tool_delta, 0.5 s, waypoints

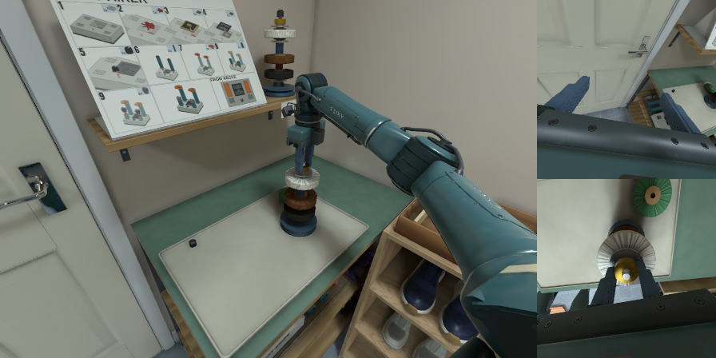R 99 323 586, 0 100 0, 67 0 74, 33. L -530 124 9, -24 48 85, 95 -5 30, 110. Base. Head -27 32. Camera 552, 0 53 85, 100 0 0

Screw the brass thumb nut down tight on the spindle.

R502501500501500619468 L500500501 B500500500
